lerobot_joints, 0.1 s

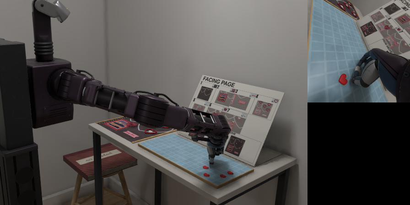R joints 70 81 -90 72 130 -49 -68, 450 -461 19, 2 1 -100, 78 63 2, 8, tips 15 23 91, 15 52 92, 5 37 57, -8 34 50, -18 34 45. Torso joints 598. Base. Camera -481 -1122 564, 67 69 -27, 72 -69 1
{"j1.pos": 70.3, "j2.pos": 81.1, "j3.pos": -90.2, "j4.pos": 72.3, "j5.pos": 130.4, "j6.pos": -49.2, "j7.pos": -68.1, "grip.pos": 10, "thumb_x.pos": 14.8, "thumb_y.pos": 23.2, "thumb_z.pos": 90.9, "index_x.pos": 15.4, "index_y.pos": 51.6, "index_z.pos": 92.3, "middle_x.pos": 5.2, "middle_y.pos": 36.7, "middle_z.pos": 56.5, "ring_x.pos": -8.0, "ring_y.pos": 34.4, "ring_z.pos": 50.1, "little_x.pos": -17.9, "little_y.pos": 33.6, "little_z.pos": 45.3, "t1.pos": 598.1, "forward.pos": 0.0, "left.pos": 0.0, "turn_left.pos": 0.0}

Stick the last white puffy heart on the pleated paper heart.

{"j1.pos": 70.5, "j2.pos": 81.4, "j3.pos": -90.4, "j4.pos": 78.4, "j5.pos": 126.3, "j6.pos": -45.7, "j7.pos": -61.9, "grip.pos": 7, "thumb_x.pos": 14.7, "thumb_y.pos": 24.4, "thumb_z.pos": 89.9, "index_x.pos": 15.8, "index_y.pos": 48.0, "index_z.pos": 90.8, "middle_x.pos": 5.2, "middle_y.pos": 36.7, "middle_z.pos": 56.6, "ring_x.pos": -8.0, "ring_y.pos": 34.5, "ring_z.pos": 50.1, "little_x.pos": -17.7, "little_y.pos": 33.7, "little_z.pos": 45.3, "t1.pos": 598.1, "forward.pos": 0.0, "left.pos": 0.0, "turn_left.pos": 0.0}
